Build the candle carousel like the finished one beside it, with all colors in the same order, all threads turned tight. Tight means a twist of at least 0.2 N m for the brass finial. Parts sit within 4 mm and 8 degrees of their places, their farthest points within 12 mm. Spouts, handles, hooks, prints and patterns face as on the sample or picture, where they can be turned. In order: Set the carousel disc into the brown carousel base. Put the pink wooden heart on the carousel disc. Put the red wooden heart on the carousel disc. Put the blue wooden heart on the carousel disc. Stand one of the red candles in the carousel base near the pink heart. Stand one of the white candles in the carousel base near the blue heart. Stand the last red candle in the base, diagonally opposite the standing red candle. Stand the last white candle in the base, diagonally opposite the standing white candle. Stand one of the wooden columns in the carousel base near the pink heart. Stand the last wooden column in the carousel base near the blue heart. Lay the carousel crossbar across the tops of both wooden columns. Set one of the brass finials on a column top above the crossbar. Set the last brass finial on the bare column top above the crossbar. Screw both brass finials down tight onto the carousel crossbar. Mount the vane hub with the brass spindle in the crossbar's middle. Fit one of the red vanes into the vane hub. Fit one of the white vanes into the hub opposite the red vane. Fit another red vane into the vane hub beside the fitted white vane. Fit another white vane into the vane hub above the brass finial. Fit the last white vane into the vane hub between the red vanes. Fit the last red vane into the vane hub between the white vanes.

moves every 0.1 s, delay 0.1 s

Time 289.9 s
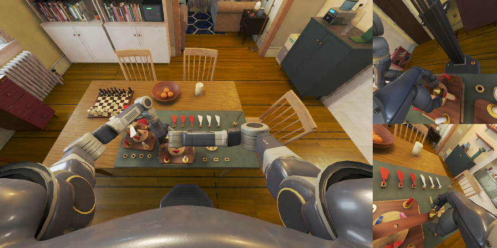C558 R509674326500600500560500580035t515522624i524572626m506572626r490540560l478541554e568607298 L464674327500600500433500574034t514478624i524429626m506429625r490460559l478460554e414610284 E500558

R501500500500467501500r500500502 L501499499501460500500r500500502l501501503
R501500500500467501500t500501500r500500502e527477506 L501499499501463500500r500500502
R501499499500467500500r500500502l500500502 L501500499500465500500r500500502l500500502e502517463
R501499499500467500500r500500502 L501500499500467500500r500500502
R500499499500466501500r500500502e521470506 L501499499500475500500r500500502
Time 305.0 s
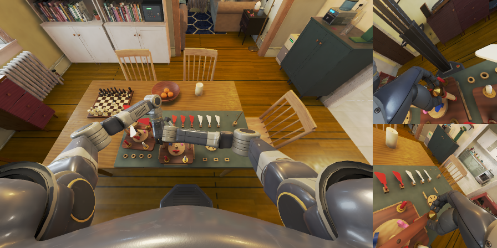C558 R509674326500600500585500553026t516526624i525566626m507568625r490542557l478540552e560613294 L464674327501600500474501597026t514474624i524433625m506433625r491459557l478459551e420604295 E500558

R500499500500466500500i499504500r500499506 L500500498500457500500m500496500r499501504l501501505
R500499499500465500500l500501504 L500499498500455500500r499501507l501501504
R500499499500466500500r500500503l500500505e529485505 L501499499500456500500r500501505e485519461
R501499499501467501500r500500502 L501499499500459500500r500500504l500500502
R501500499500467501500r500500502e529478507 L501499499500462500500r500500502
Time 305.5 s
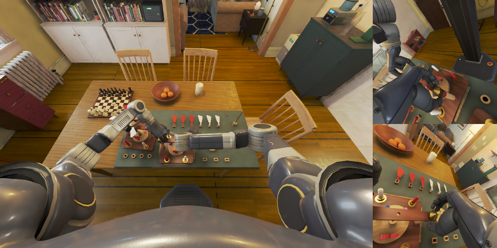C558 R509674326500600500537500593034t516523624i524571626m507571625r490541563l478539557e574608297 L464674327500600500413500548033t515477624i524429625m506429626r490460564l479460556e411613278 E500558

R501500499500467500500r500500502l501500501 L501499499500464500500l500500502
R501499500500467500500r500500502l501500501 L501499499500466500500r500500501l500500502e503516463
R501499500500466500500e523470507 L501499499500469500500
R500499499500465501500 L501499499500481500500
R500499499500466501500e515466509
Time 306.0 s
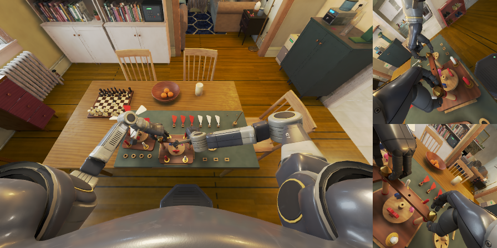C558 R509674327500600500474500597034t516523624i524571626m507571625r490541565l479539560e588595300 L464674327501600500401501488034t515477624i524429625m506429626r490460566l478461559e411622257 E500558

R501499499500479500500 L500500499
R500499500500493500500
R499499499499499501500
hold
hold
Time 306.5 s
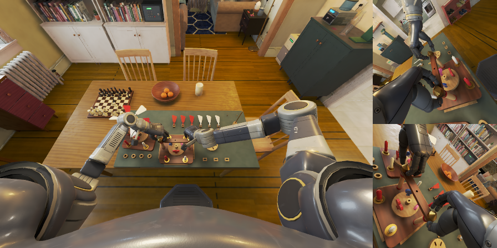C558 R509674326500600500450500587034t516523624i524571626m507571625r490541565l479539560e592585303 L464674327501600500401501486034t515477624i524429625m506429626r490460566l478460559e412623255 E500558

hold
R500500499
hold
R500501499
hold
R500500499
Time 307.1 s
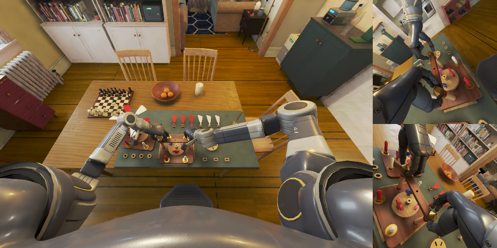C558 R509674326500600500450500587034t516523624i524571626m507571625r490541565l479539560e592585303 L464674327501600500401501486034t515477624i524429625m506429626r490460566l478460559e411623255 E500558

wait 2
Rt499505500i500494500m500495500 L500500499t500495500i500505500m501505500
hold
Rt500505500i500494500m500495500 Lt500495500i500505500m500506500
Rt500499500i500494500m500495500 Lt500495500i500505500m500506500
Rt500499500i500494500m500495500 Lt501500500i500505500m500506500
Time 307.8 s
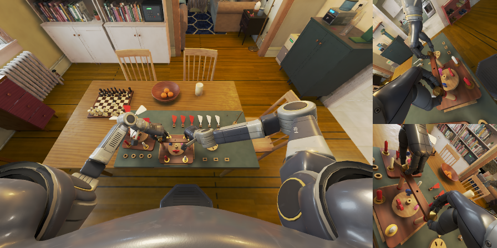C558 R509674326500600500450500587024t515526625i524564626m507565625r490541565l479539560e592585303 L464674327501600500401501486023t515473625i524434625m506435626r490460566l478460559e411623255 E500558

Ri500494500m500497500 Lt500499500i500501500m500501500
Rt501505499i499498499m500498499 Lt501494498i499502499m500502498r500500499
Rt501510498i499497498m499497498r500500498l500500498 Lt501488497i499503499m500504498r500500497l501500498
R501499498t501514497i499495498m499495498r500500497 Lt501487496i499505498m499505497
Rt501512497i499494498r500500497l501500497 Lm499506498r500500497l501499497
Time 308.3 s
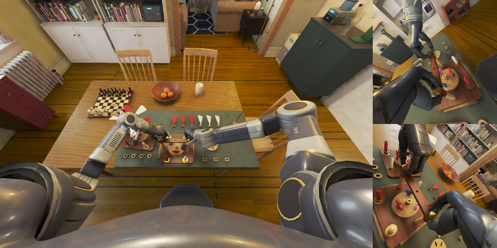C558 R509674326500600500450500587021t515527624i524562625m506563625r490541564l479539559e592585303 L464674327501600500401501486020t515471624i524436626m507436625r490460564l479460558e412623255 E500558

Ri499493498m500494498r500500497 Li499506498r500500497
Rt501507498i499494498m500495498r500500497l501501497 Lt500489497r500500497l500500498
R500499499500509500500r500500497 L500499499500507501500r500500497l500500498
R500499499500525500500r500501497l500500498 L500499499500520500500
R501499499500535500500t501508499i499495499r500501497l500500498e484534491 L500499499500530500500r500499497l500499498
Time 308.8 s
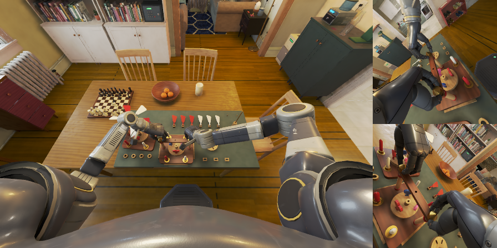C558 R509674327500600500460500591020t515527624i524561625m506563625r490541560l479540554e591587302 L464674327500600500400500494020t515471624i523436625m506437625r490460560l479460554e411622256 E500558

R501499499501536500500 L500499499501534500500
R501499498501535499500t501510498r500501498l500501498e475529494 L500500498501536500500
R501499498500534499500i499495498 L500499498500538500500r500499498l500499498
R500500498500533500500t501511497i499494498m500495498r499501499l500501499e472522494 L500499499500541500500
R501500498500533500500m500494498r499501499l500501499 L500500499500544500500
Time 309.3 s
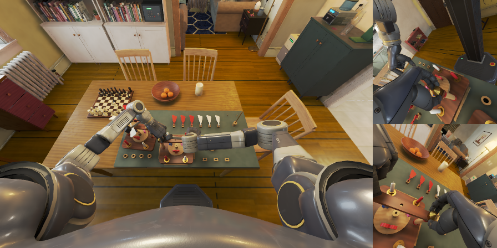C558 R509674326500600500524500597020t514527624i524561626m506563625r490542556l478541552e580604297 L464674327501600500419500558020t515471624i523436625m506437625r490459557l478458552e410613276 E500558

R501499498500533500500t502511497i498493498 L500499498500546500500r499498499
R500499498500533499500t502510498i498494498e470513497 L500499498500547501500e522480536
R500499498500534499500t502511497i498493497 L500499499500536501500
R500499498500535500500 L500499499500517500500
R500499498500528500500i499493498
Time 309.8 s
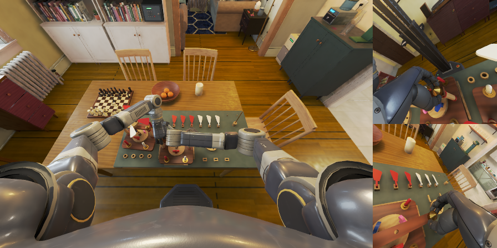C558 R509674326500600500578500563020t515528624i524562625m506563626r490543556l478542551e564613294 L464674327500600499480501598020t515471624i523436625m506437625r490457555l478458551e420603295 E500558

R500499498500513500500
R500499498
hold
hold
Rt500505499i499496499m500497499 Lt500495499i500503499m500503499
